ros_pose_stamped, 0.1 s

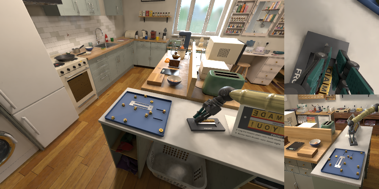R 650 -388 933, 0 46 -89, 100 -2 -1, 13. Base. Camera 138 -1 1506, 81 0 -59, -1 -100 0
pose: {position: {x: 0.6500, y: -0.3883, z: 0.9327}, orientation: {x: -0.694, y: -0.680, z: -0.164, w: 0.170}}
gripper: {position: 0.0135}
base: {forward: 0.0000, left: 0.0000, turn_left: 0.000}

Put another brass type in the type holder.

pose: {position: {x: 0.6502, y: -0.3880, z: 0.9332}, orientation: {x: -0.694, y: -0.680, z: -0.165, w: 0.170}}
gripper: {position: 0.0236}
base: {forward: 0.0001, left: 0.0000, turn_left: 0.000}
